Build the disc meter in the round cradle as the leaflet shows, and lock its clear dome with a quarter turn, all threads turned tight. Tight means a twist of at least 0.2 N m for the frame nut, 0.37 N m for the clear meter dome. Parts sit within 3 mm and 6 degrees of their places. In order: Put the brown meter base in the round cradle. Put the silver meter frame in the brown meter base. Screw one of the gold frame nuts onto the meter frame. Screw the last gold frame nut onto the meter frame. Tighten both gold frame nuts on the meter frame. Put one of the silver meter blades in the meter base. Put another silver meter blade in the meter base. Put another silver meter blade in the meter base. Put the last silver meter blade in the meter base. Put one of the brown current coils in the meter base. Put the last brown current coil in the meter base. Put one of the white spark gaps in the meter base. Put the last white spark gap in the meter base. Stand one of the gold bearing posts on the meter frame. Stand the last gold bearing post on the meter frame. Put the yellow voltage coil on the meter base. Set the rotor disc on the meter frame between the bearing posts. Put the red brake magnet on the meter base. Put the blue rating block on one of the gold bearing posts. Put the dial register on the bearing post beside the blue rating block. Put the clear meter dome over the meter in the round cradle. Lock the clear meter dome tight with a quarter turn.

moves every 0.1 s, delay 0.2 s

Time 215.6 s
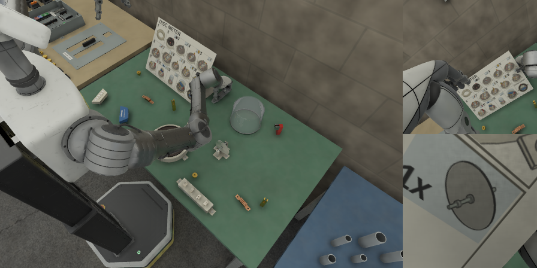C558 R531755483502600502572497570056t511502633i516600635m507547580r489544571e496697377 L423628467500600500431500427104t509510633i525388635m506387635r489387631e336599494

Ri500494500
Rt501507500i500494500
Rt500502500i500499500
Rt501509501i501491501m500500499r500500499
Rt501517500i502483500m500500496r500500497
Rt501524498i502476498
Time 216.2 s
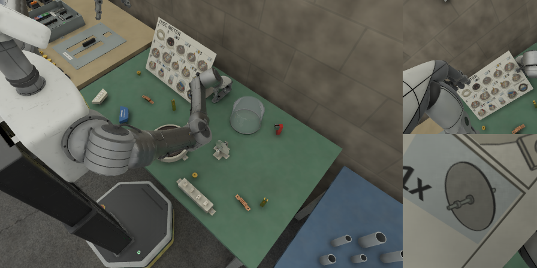C558 R531755483502600501572497570049t511506633i516595635m507547580r489544571e496697377 L423628467500600500431500427104t509510633i525388635m506387635r489387631e336599494

Rt501524498m500500497r500500497
Rt501524498m500500497r500500497
R500500499500500500500t501523498m500500497r500500497
Rt501523498m500500497r500500497
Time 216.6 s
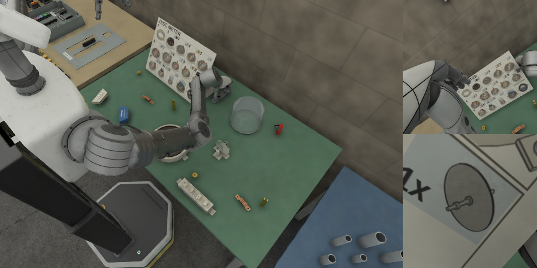C558 R531755483502600501572498570047t512507634i517593636m507547576r489544568e496697377 L423628467500600500431500427104t509510633i525388635m506387635r489387631e336599494

Rt501524498m500500497r500501497
R499497498t501524498m500500497r500501497
R499494498t501523498m500500497r500501497
R500491499t502523498m500500497r500501497
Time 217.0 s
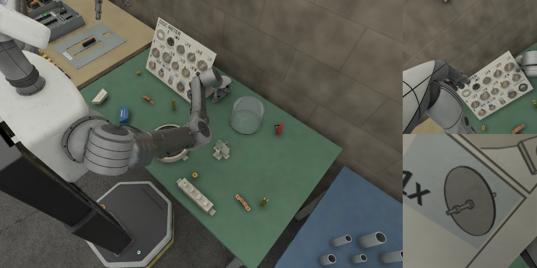C558 R531755483502600501572498570047t512508634i517593635m507548572r489544564e496697377 L423628467500600500431500427104t509510633i525388635m506387635r489387631e336599494

R500490498t502523498m500501497
R500492498t502524498r500501499
Rt502524498r500501499
Rt502523498
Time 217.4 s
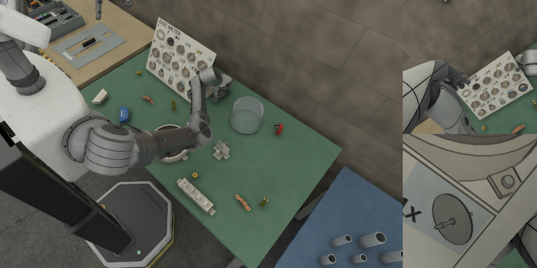C558 R531752483502600501572498570047t512507634i517593635m507548568r489545561e497697376 L423628467500600500431500427104t509510633i525388635m506387635r489387631e336599494

Rt502523498
R500497498t502523498
R499490496500498500500t502524498
R497482492500495500500t502524498
R495479486500489500500t502523498
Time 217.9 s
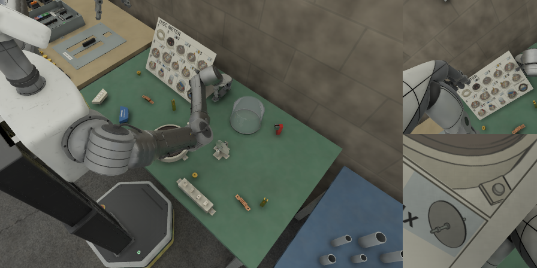C558 R531751483502600501572498570047t512507634i517593635m507549568r489546560e497696376 L423628467500600500431500427104t509510633i525388635m506387635r489387631e336599494

R493480479500483501500t502523498e523499473
R491483471500476501500t502523498e529497463
R489485467500469501500t502524498e532493458
R487489464500466501500t502524498e532489458
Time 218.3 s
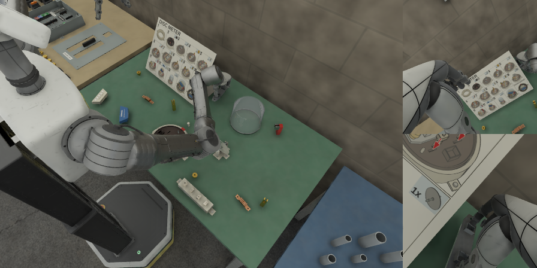C558 R528743476502600502557497582047t512507634i517593635m507549568r489546560e504697368 L423628467500600500431500427104t509510633i525388635m506387635r489387631e336599494

R486492463500466501500t502523498e531484460
R486494462499466501500t502523498
R486496462499465501500t502523498
R485496463500465501500t503524498i501478498
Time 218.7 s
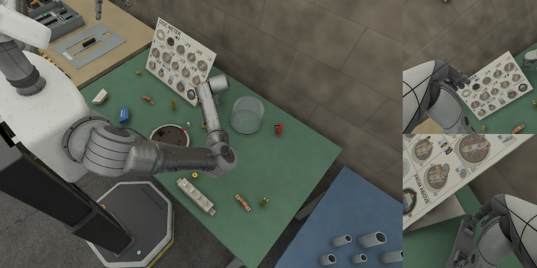C558 R523739462502600503511497599047t512507634i517593635m507549568r489546560e517693349 L424628467500600500431500427104t509510633i525388635m506387635r489387631e335599494

R484496463500466501500t503524498
R482496464499466501500t503523498
R480496466499465501500t503523498
R478496468499465502500t503523498
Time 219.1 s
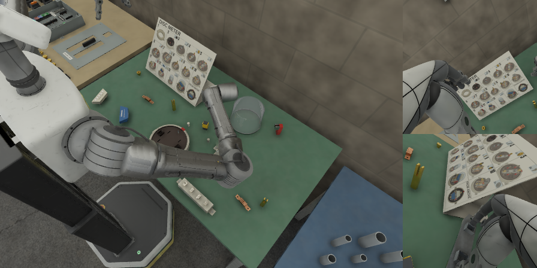C558 R516738446501600503461498592047t512508634i517593635m507549568r489546560e527683336 L424628467500600500431500427104t509510633i525388635m506387635r489387631e335599494

R476496468499466501500t503524498
R474496470499466501500t503524498
R473496471499466501500t503523498
R471496473499465501500t503523498
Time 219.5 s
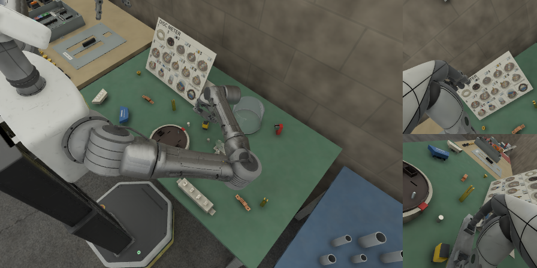C558 R506736432500600503421498561047t512508634i517593635m507549568r489546560e532675332 L424628467500600500431500427104t509510633i525388635m506387635r489387631e335599494

R470496475499465501500t503523498
R468496476499465501500t503524498
R467497477499466500500t503524498
R467497478499466500500t503524498
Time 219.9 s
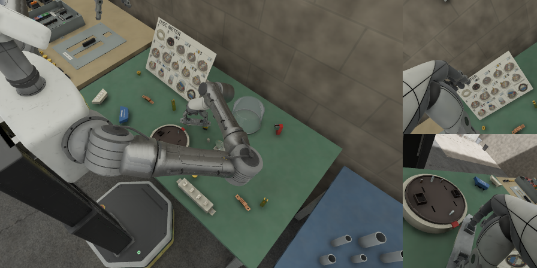C558 R494735421498600502401498515047t512507634i517593635m507549568r489546560e533673334 L424628467500600500431500427104t509510633i525388635m506387635r489387631e336599494

R466498479499465500500t503523498
R466498479499465500500
R466500479499467500500
R469504481499473500500
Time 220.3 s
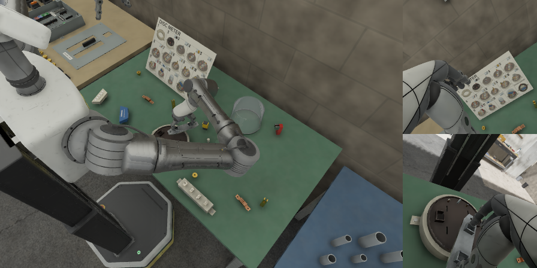C558 R480734412498600501407499464047t512507634i517593635m507549568r489546560e532673342 L424628467500600500431500427104t509510633i525388635m506387635r489387631e336599494

R473507483499480500500
R480509487499488501500
R488510492
R495506495500499500500
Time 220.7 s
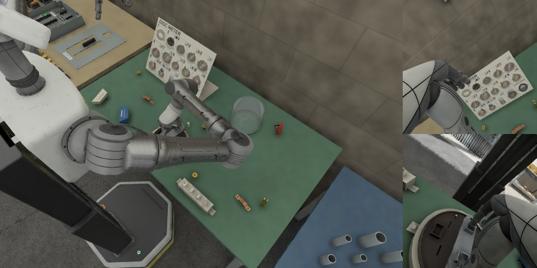C558 R468737405498600500425498433047t512507634i517593635m507549568r489546560e528676350 L423628467500600500431500427104t509510633i525388635m506387635r489387631e336599494

hold
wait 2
R500500499
R500502499
R500504499
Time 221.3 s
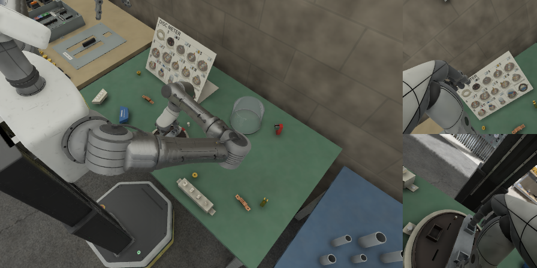C558 R466739403498600500427498432047t512507634i517593635m507549568r489546560e527678351 L424628467500600500431500427104t509510633i525388635m506387635r489387631e336599494

R500504499
R500504499
R499505499
R500499498
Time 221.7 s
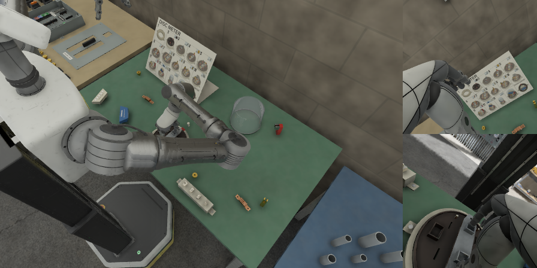C558 R466741404498600500427498432047t512507634i517593635m507549568r489546560e527679351 L423628467500600500431500427104t509510633i525388635m506387635r489387631e335599494

R500499498
hold
hold
hold
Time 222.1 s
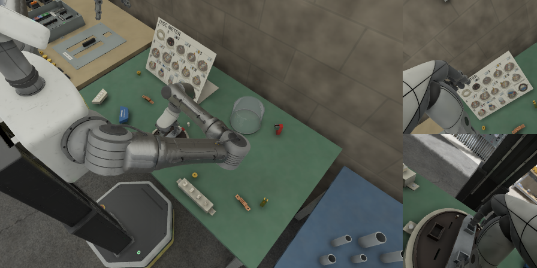C558 R466741403498600500427498432047t512507634i516593635m507549568r489546560e527679351 L423628467500600500431500427104t509510633i525388635m506387635r489387631e336599494

hold
R499498499
hold
R500497499
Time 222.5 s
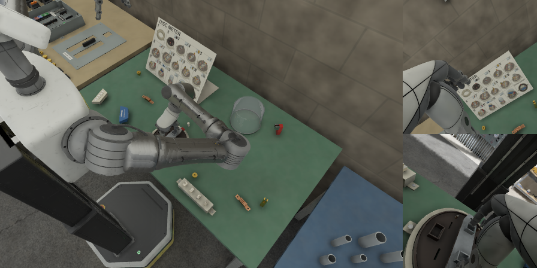C558 R466741404498600500427498432047t512507634i516593635m507549568r489546560e527679351 L423628467500600500431500427104t509510633i525388635m506387635r489387631e336599494

hold
hold
hold
R499499499
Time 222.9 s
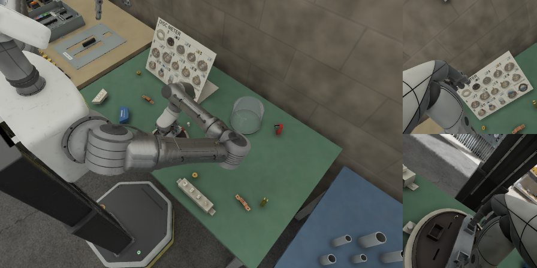C558 R466740404498600500427498432047t512507634i516593635m507549568r489546560e527678351 L423628467500600500431500427104t509510633i525388635m506387635r489387631e336599494

R498499499499499499500
R497500499
R498502499499500500500
R500504498
R500505498
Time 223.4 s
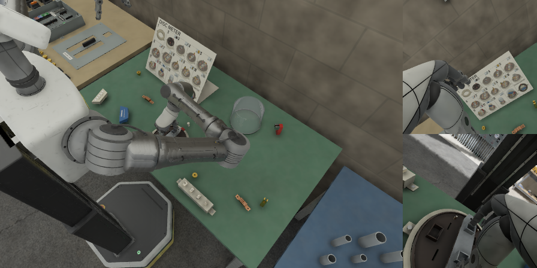C558 R465740404499600499427498431047t512507634i516593635m507549568r489546560e526678352 L423628467500600500431500427104t509510633i525388635m506387635r489387631e336599494

R500505499
R500504499
R500504499
R500505498
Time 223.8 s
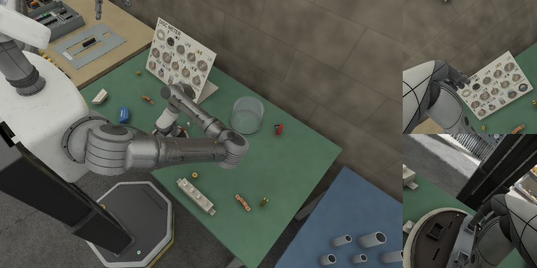C558 R465742404498600498427497431047t512507634i516593635m507549568r489546560e526680352 L423628467500600500431500427104t509510633i525388635m506387635r489387631e336599494

R499505498
R499505499
R500503499
hold
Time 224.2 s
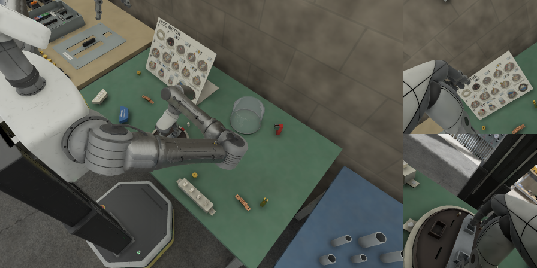C558 R465745403498600498427497432047t512507634i516593635m507549568r489546560e525681352 L423628467500600500431500427104t509510633i525388635m506387635r489387631e336599494

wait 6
Rt503517499i501485499
Rt501505500i500496500
Rt500499500i500501500
hold
Rt500499500
Rt500499500i500501500
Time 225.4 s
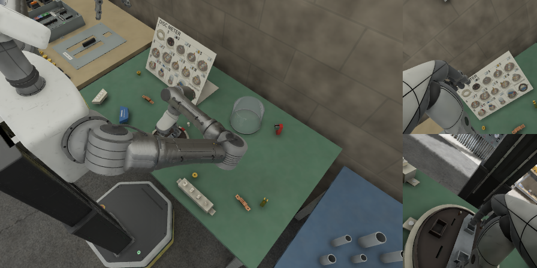C558 R465746403498600498427497432050t511505634i516595635m507549568r489546560e525681352 L423628467500600500431500427104t509510633i525388635m506387635r489387631e336599494

Rt499497500i500503500
Rt499496500i500504500
Ri500502500
Rt500499500
R500497499t500501500i500501500m500499505r500498505
R500491499m500499506
R500486499m500500506r500499506
R500490498m500500506r500499506
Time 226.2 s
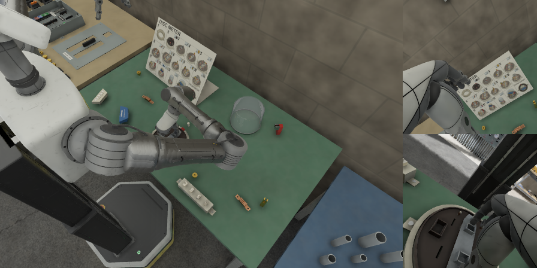C558 R465745403498600498427497432055t511502634i516598635m507548569r489546561e525681352 L423628467500600500431500427104t509510633i525388635m506387635r489387631e336599494

Rm500500506r500499506
R500499499m500499505
hold
hold
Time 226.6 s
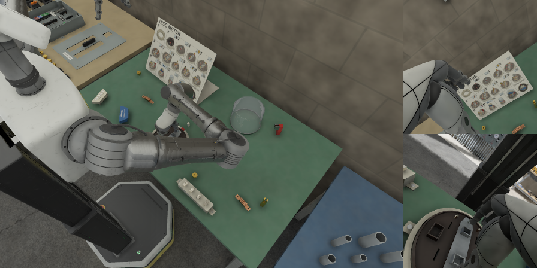C558 R465742403498600498427497431055t511502634i516599635m507547578r489544569e526679352 L423628467500600500431500427104t509510633i525388635m506387635r489387631e336599494

Li498500500m499509500r500503500
Li496500500m499532493r499526500
Li493500500m499556471r499558481
Li494500500m501551453r500562454
Li496500500m502530455r501538446
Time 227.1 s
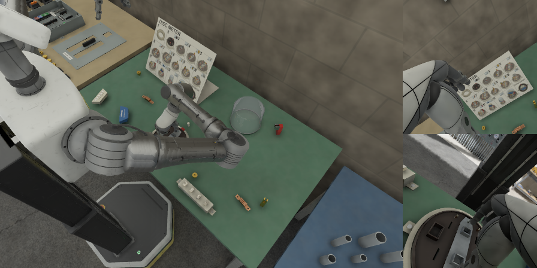C558 R465742404498600498427497432054t511502634i516599635m507547580r489543571e526679352 L423628467500600500431500427100t509510633i523387635m506400634r488395632e336599494

Lr502513464
Li499500500m500503490
Lm500501497r501501493
R502498498 Lr500499495
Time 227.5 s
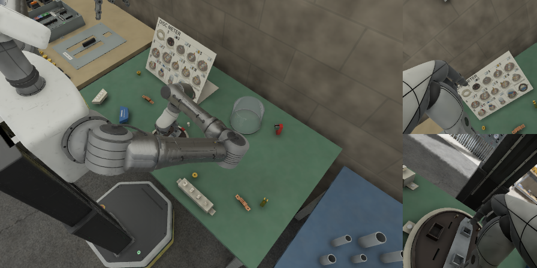C558 R465742404498600498427497432054t511502634i516599635m507547580r489543571e526679352 L423628467500600500431500427074t509510633i517388635m507452583r489456578e336599494

R509493495500502500500
R519487492500507500500 Lt501496501i500502501
R529481488500517500500 Lt501493501i500506501
R536477485501526500500 Lt502490501i500509501
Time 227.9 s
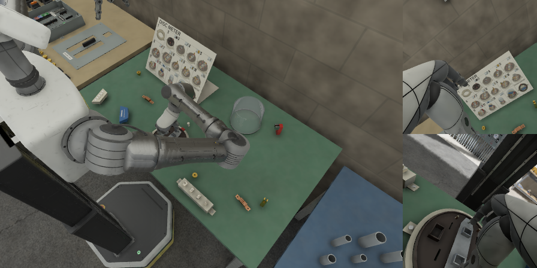C558 R467741403498600498426497432054t511502634i516599635m507547580r489543571e527678350 L423628467500600500431500427074t509510633i516388634m507453580r489456571e336599494

R540475484501531499500 Lt502490500i500510500
R541474484500534500500 Lt502491500i500510500
R540473484500536500500 Lt502491500i500510500
R540473485500536500500 Lt502490500i500510500
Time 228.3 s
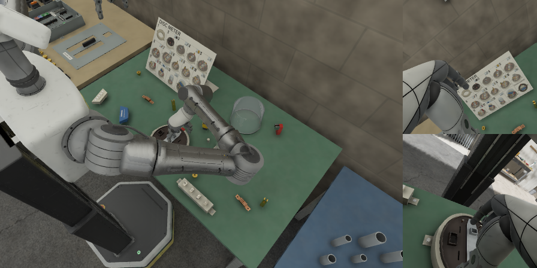C558 R481731398499600500408499461054t511502634i516599635m507547580r489543571e534670331 L424628467500600500431500427058t510499634i516398636m507453580r489456571e335599494

R540474485500536500500 Lt502490500i500510500
R540474485500536500500 Lt502491500i500510500
R540474485500536500500 Lt502491500i500511500
R540474485500536500500e492462457 Lt502492500i500511500
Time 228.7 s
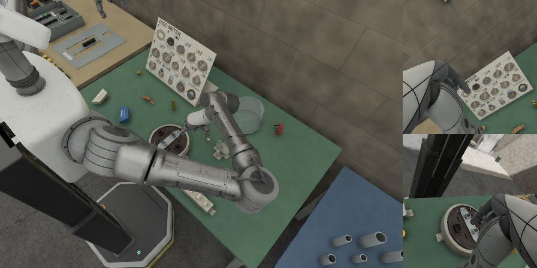C558 R499720392499600500401498514054t511502634i516599635m507547580r489543571e537657306 L424628467500600500431500427040t512488634i516411636m507453580r489456571e335599494

R540474485500536499500 Lt501493500i500505500
R539473485500535499500 Lt501493500i500505500
R539473485500535500500 Lt500497499i501508498m500500499
R540473485500536500500 Lt501483496i503523494m500500497r500500497
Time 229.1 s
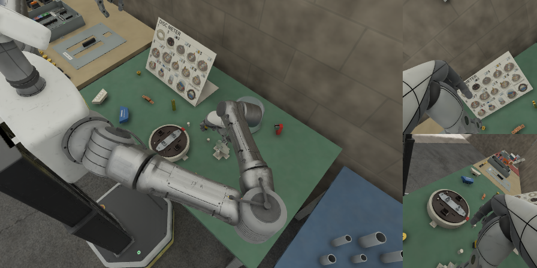C558 R517709385499600500423499564054t511502634i516599635m507547580r489543571e533641286 L424628467500600500431500427023t514478634i517423636m507453580r489456571e335599494

R539473485500536499500 Lt500499500i499500500m500499500r500501500
R539474486499535499500 Lt500497500i499500501m500500501
R539474486499535499500 Lt499506502i498488503m500500502r500500502
R537475486500533499500
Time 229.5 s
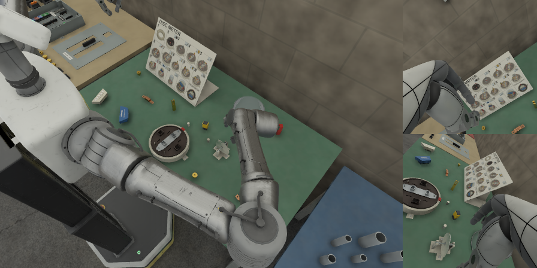C558 R534697379499600500466499594054t511502634i516599635m507547580r489543571e526624274 L424628467500600500431500427005t516466632i518438633m507453578r489456570e336599494

R533477487500527499500
R528481489500519499500
R521485492500510499500
R514490494500504500500
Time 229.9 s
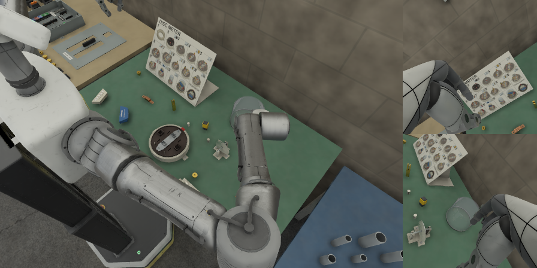C558 R551687373499600500513500599054t511502634i516599635m507547580r489543571e520612268 L424628467500600500431500427016t515472634i517427635m507453580r489457572e336599494

R507494497
R501497499
hold
hold
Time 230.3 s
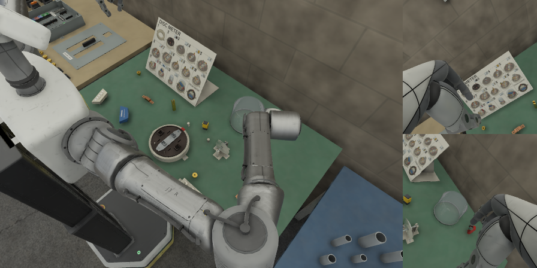C558 R558682371499600500523500597054t511502634i516599635m507547580r489543571e519609268 L424628467500600500431500427016t515472634i517426635m507453580r489457572e336599494

hold
hold
R498500500 L498499499
R497500500 L497499499
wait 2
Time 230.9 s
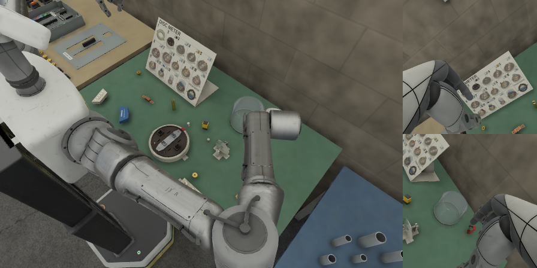C558 R558682371500600500523500597054t511502634i516599635m507547580r489543571e519609268 L424628467500600500431500427016t515472634i517426635m507453580r489457572e336599494

hold
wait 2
L498501496497500500500
L498503491493500499500
L498506485489499498500
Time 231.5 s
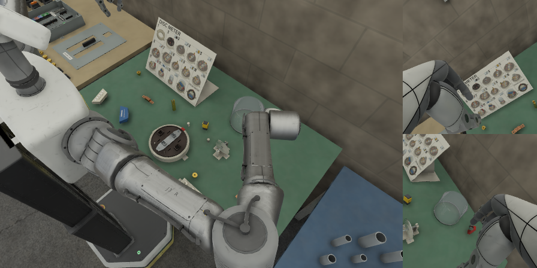C558 R557682371500600500523500597054t511502634i516599635m507547580r489543571e519609268 L423628466500600500431500427016t515472634i517426635m507453580r489457572e335599494

L497507479484498498500e494505500
L497506474478497498500e491505499
L497503468473496497500e489508499
L497499464468494497500e489510499
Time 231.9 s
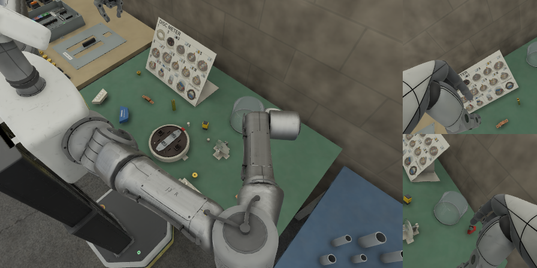C558 R557682371500600500523500597054t511502634i516599635m507547580r489543571e519609268 L423630460502599484432489427016t515472634i517426635m507453580r489457572e334601494

L497494461463491498500e488512499
L499485461458488499500e486511498
L502475464454485500500e484511497
L505465471450481502500e483510495
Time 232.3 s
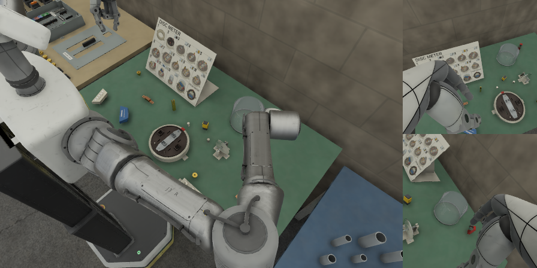C558 R557682371500600500523500597054t511502634i516599635m507547580r489543571e519609268 L423629443508582443438459433016t515472634i517426635m507453580r489457572e329604494

L509456481446477505500e482511495
L515450496443474507500e482510494
L520448514440472509500e481510493
L523450535438470512500
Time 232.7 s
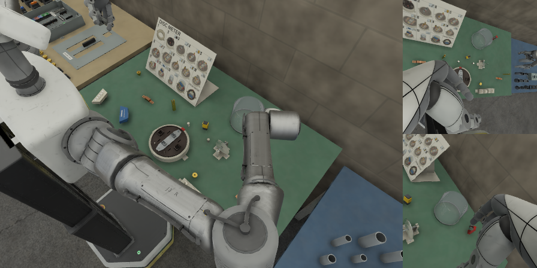C558 R557682371499600500523500597054t511502634i516599635m507547580r489543571e519609268 L426613429528527408456418463016t515472634i517426635m507453580r489457572e322608492

L525458556436468515500
L525472574435466517500e481506490
L521490588434466519500e481503489
L515510597434466520500e482501489
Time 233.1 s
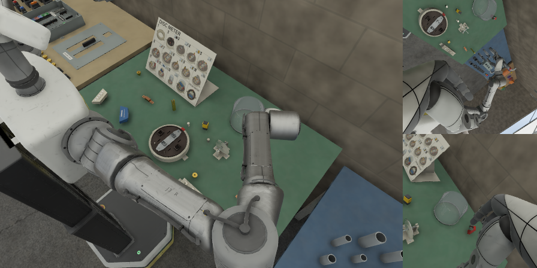C558 R557682371500600500523500597054t511502634i516599635m507547580r489543571e519609268 L438590443568461438475408530016t515472634i517426635m507453580r489457572e314611488

L506531600434465521500
L495551597435465521500
L484567590437465520500
L474575580439464519500
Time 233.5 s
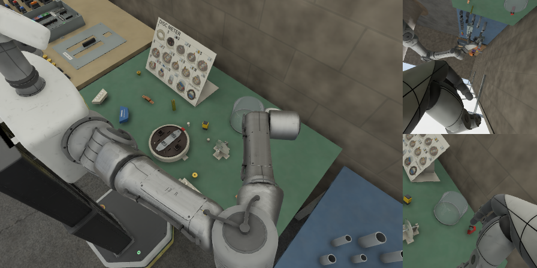C558 R557682371500600500523500597054t511502634i516599635m507547580r489543571e519609268 L446593487592466521466460585016t515472634i517426635m507453580r489457572e306611483

L466580567442464519500
L459582550446465518500e493497494
L454579531450467517500e494501495
L452574515453470517500e495502496
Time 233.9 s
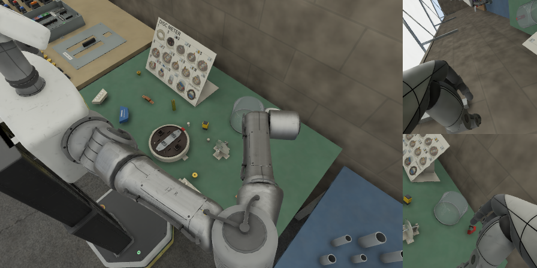C558 R557682371500600500523500597054t511502634i516599635m507547580r489543571e519609268 L436627523568534565427518566016t515472634i517426635m507453580r489457572e301610479

L453566503458473516500
L457556493463475515500
L462547488468478513500
L468536485474483511500
